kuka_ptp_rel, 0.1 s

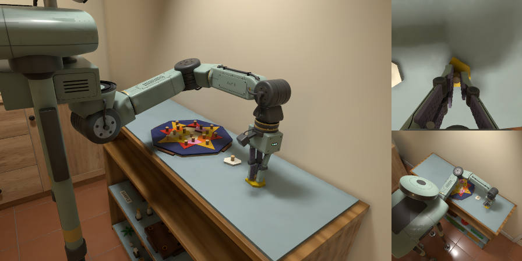R joints -12 106 84 103 -107 -92 -85, 589 -320 39, 0 1 -100, -13 -99 0, 11. Torso joints 599. Base. Camera 71 -745 457, 52 75 -41, 84 -55 5

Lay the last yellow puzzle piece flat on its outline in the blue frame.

PTP_REL {A1 -0.42, A2 0.43, A3 -0.96, A4 -0.21, A5 -0.65, A6 -0.85, A7 0.29}
GRIP(0.0)
